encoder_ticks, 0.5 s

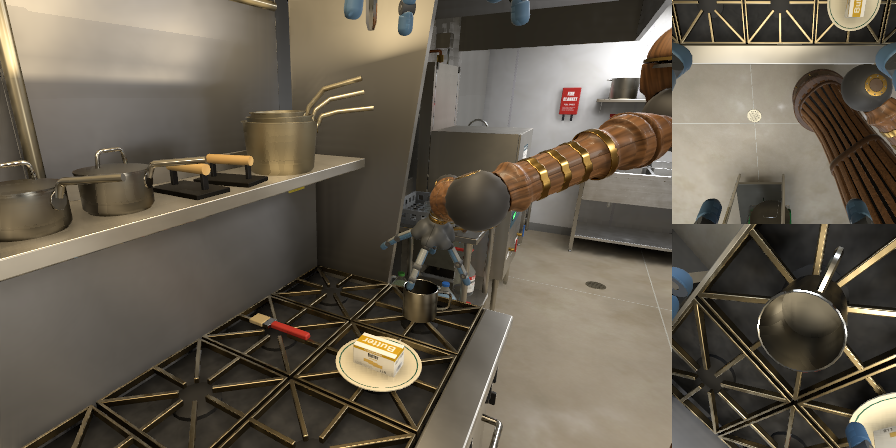R joints -6 74 108 120 126 70 11, 384 -696 1111, 8 -29 -95, 67 72 -16, 195, tips 0 -110 179, 141 0 162, 0 109 179, -139 0 163. L joints -1 124 -85 53 -64 113 -29, 668 -121 1731, 0 0 -100, 0 -100 0, 195, tips 0 110 179, 110 0 179, 0 -110 179, -110 0 179. Torso joints 608. Camera 917 374 1629, -22 -93 -31, -97 23 0
1977,2895,3282,3411,3479,2843,2173,195,0,-110,179,141,0,162,0,109,179,-139,0,163,2033,3456,1084,2653,1315,3335,1724,195,0,110,179,110,0,179,0,-110,179,-110,0,179,608

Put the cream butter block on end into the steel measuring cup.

1934,2912,3295,3416,3454,2831,2213,172,0,-95,179,146,0,157,0,95,179,-146,0,157,2035,3456,1085,2654,1315,3335,1723,195,0,110,179,110,0,179,0,-110,179,-110,0,179,609
